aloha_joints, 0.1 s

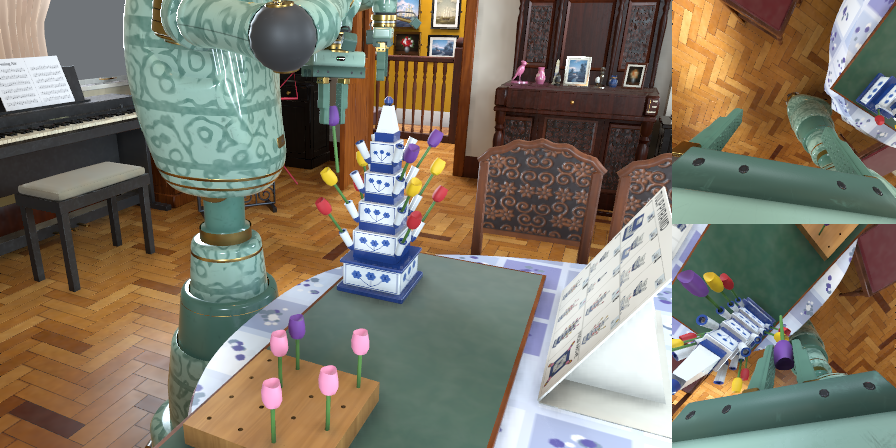R joints 83 47 -74 138 144 -136 12, 296 -191 389, -1 -10 -99, -77 -63 7, 24. L joints 97 76 -83 125 -125 122 -172, 346 340 422, 0 0 -100, 1 -100 0, 110. Torso joints 443. Base. Camera 469 -1248 568, -14 93 -34, 99 16 1
[1.698, 1.332, -1.448, 2.189, -2.178, 2.134, -3.002, 1.00, 1.451, 0.825, -1.290, 2.413, 2.508, -2.376, 0.208, 0.22, 0.443, 0.000, 0.000, 0.000]

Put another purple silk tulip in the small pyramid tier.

[1.701, 1.332, -1.446, 2.188, -2.176, 2.137, -3.005, 1.00, 1.618, 0.582, -1.421, 2.338, 2.553, -2.336, 0.352, 0.18, 0.441, 0.000, 0.000, 0.000]
